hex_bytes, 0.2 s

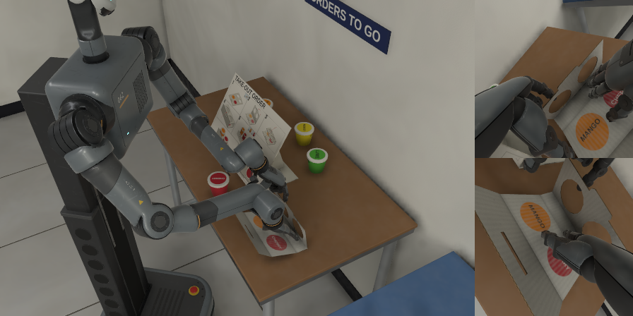R 45 1254 963, -28 91 -31, 61 42 67, 48, tips 71 87 86, 34 145 94, 6 158 95, -22 148 93. L 59 1187 1122, -20 98 -3, -96 -20 -18, 57, tips 17 4 123, 28 -97 125, 6 -44 75, -13 -40 67. Base. Camera 1287, -3 67 75, 100 4 0

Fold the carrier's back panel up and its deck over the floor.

7F67EE81382D81080D8638008008008008008008008008008008008007D18498048317CF8E168C80080080080A811806800800800800800800800800800
